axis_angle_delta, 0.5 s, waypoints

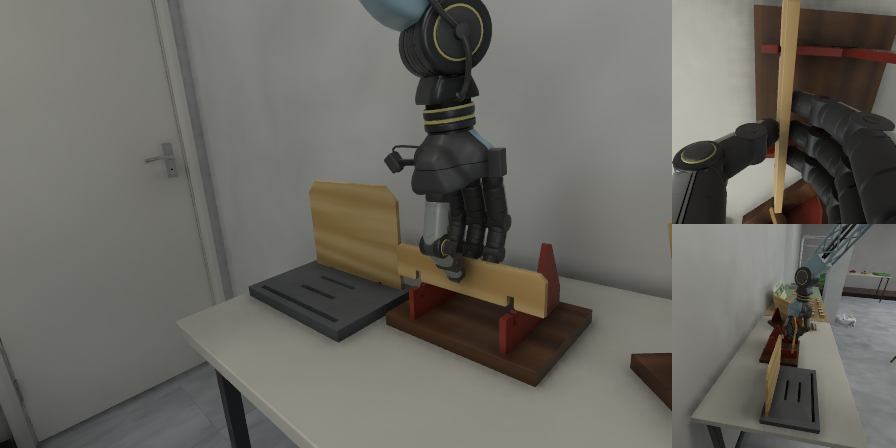R 747 -323 902, 9 0 -100, 99 13 9, 2, tips 0 -15 175, 30 11 178, 0 11 177, -30 10 178. Camera 347 -653 1104, 52 82 -26, 83 -55 -10

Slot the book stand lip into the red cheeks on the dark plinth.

position: 0.1 0.2 -1.2; rotation: -0.77 -0.22 0.60 0.8; gripper: 0.1; thumb: 0.0 1.9 -0.9; index: 0.0 -1.0 -0.4; middle: 0.0 -1.0 -0.4; ring: 0.0 -1.0 -0.4
